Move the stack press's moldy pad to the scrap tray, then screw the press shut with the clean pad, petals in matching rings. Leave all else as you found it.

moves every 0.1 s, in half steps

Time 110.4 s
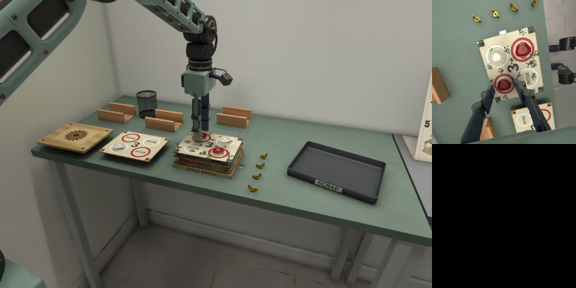C531 R487596440499600501471500404052e453494365

R500508500
hold
hold
R500500500500500500485
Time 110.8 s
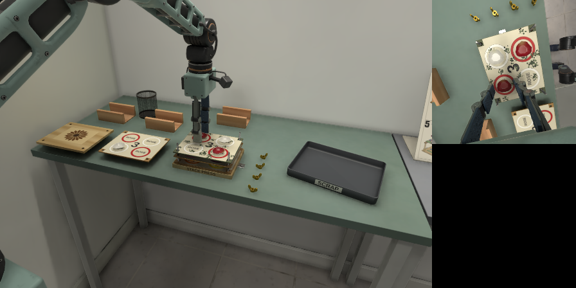C531 R487597440499600500470500405052e453494366

hold
hold
hold
R500498500
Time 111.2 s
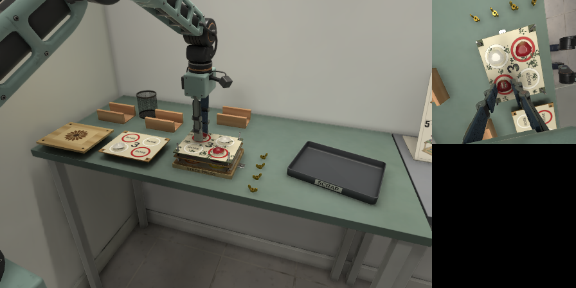C531 R487597440499600500470500405038e453494366

R500496500
R500490500
R500482500
R500476500500500500490
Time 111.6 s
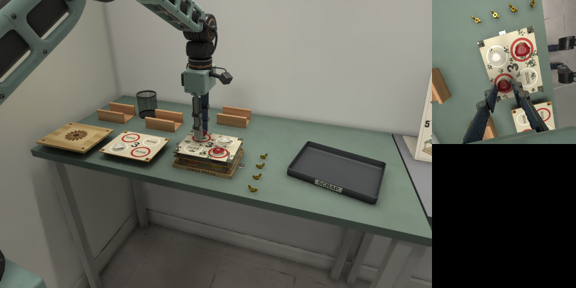C531 R487594440499600500470500405037e453493365

R500474500500500500490
R500476500500500500490
R500482500
R500490500
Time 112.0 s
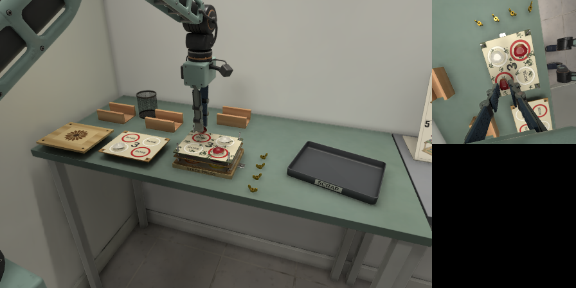C531 R487590440499600501470500405026e452491364

R500496500
hold
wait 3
R498494501
R494488501
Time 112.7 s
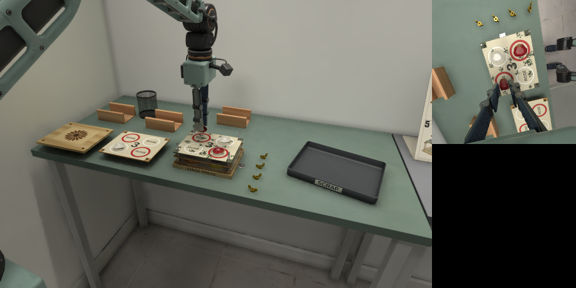C531 R487589440499600500470500405026e452491364

R480484504
R466488506
R447492508
R431496511
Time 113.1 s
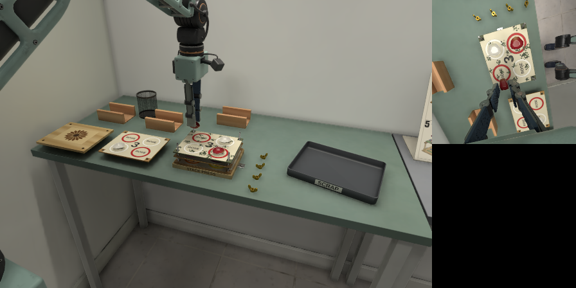C531 R480586441499600500470500405026e448488364

R412500515
R405500518
R401500518
R399500518
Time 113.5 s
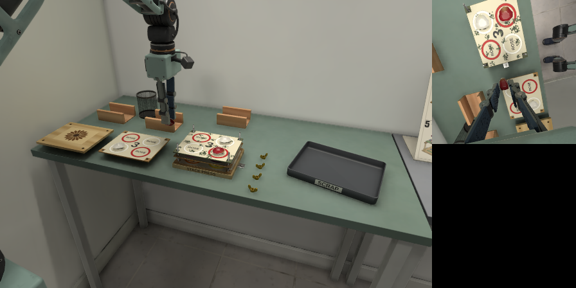C531 R459586444499600500470500405026e439485365

R401502518
R404506516
R412514515
R424524512
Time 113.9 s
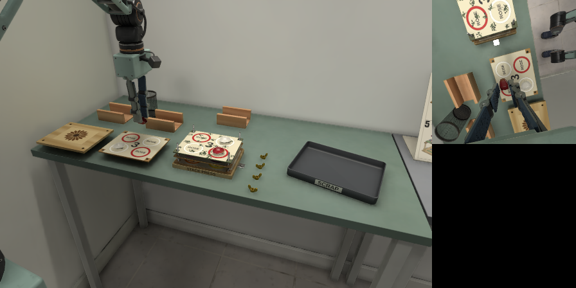C531 R438588448499600500470500405026e430484367

R443538510
R462546508
R480546504e486518517
R492542501
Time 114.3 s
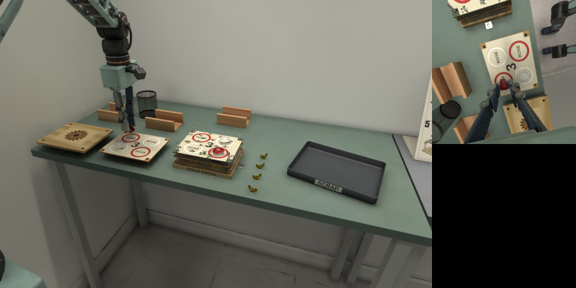C531 R430596449499600500470500405026e426487371

R500530500
R502518499
R500508500
hold
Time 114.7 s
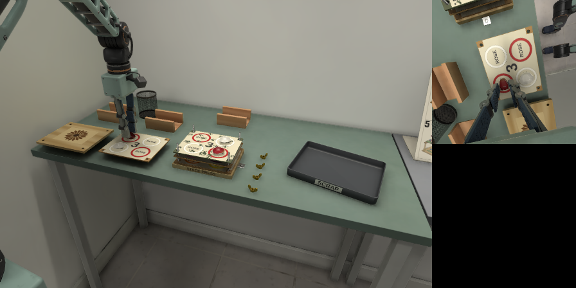C531 R429602449499600500470500405026e426489372

R500500500500500500503
hold
hold
hold
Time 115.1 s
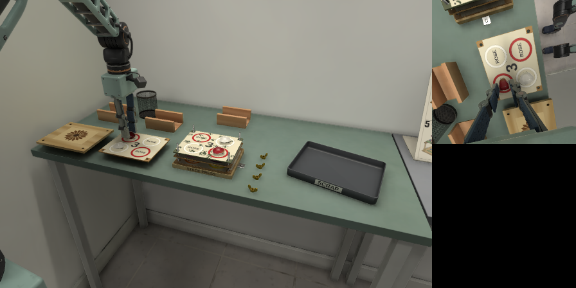C531 R429602449499600500470500405029e426489372

hold
R500500500500500500517
hold
hold
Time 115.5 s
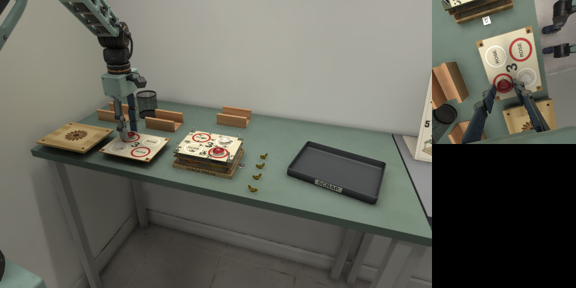C531 R429602449499600500470500405046e426489372

hold
R500490500
R500472500
R506452499
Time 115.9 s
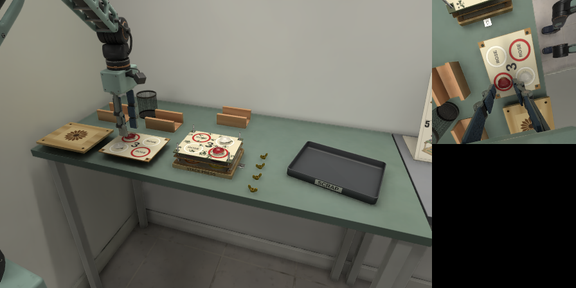C531 R429597449499600500470500405046e426488371

R520438496
R544446491500500500506
R572472484
R592492481
